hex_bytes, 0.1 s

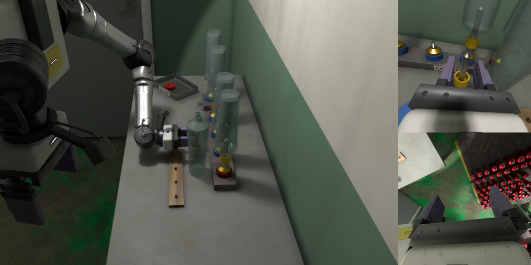R -208 375 382, 0 100 0, -15 0 -99, 94. L -16 824 1111, 100 0 5, 5 0 -100, 40. Base. Camera 915, 1 59 81, 100 -2 0

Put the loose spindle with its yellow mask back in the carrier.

80080080080080080000080580686A80080080093B800800800
